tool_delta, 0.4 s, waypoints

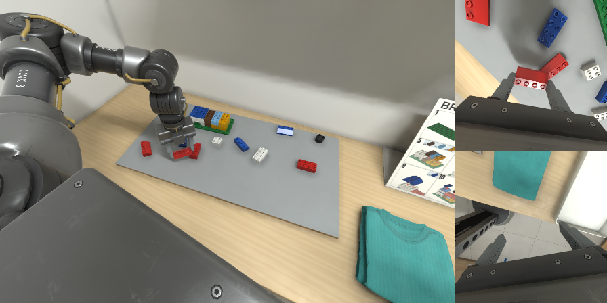R 486 321 -70, 0 100 0, 100 0 10, 110. L -159 529 434, 0 100 0, 92 0 38, 62. Base. Head 32 51. Camera 605, 0 78 63, 100 0 0

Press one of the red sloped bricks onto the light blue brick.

R501501500 L611628477500501546490
